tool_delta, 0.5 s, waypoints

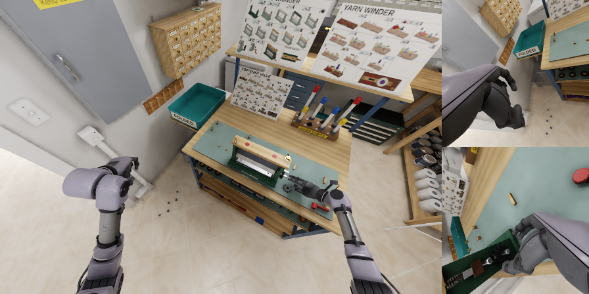R 389 761 318, -88 7 47, 32 82 48, 61, tips 15 9 125, 24 85 125, 5 85 125, -11 40 66, -27 38 60. L -356 562 256, -3 100 4, 14 4 -99, 17, tips 16 -24 108, 23 -69 110, 5 -44 74, -11 -40 66, -27 -38 60. Base. Head 0 55. Camera 852, 0 82 57, 100 0 0

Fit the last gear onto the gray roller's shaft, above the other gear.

R490496488477448469501t500499500i500500500m500500500r500500500l500500500 L500500500500500500501t500500500i500499500m500500500r500500499l500500500 B500500500
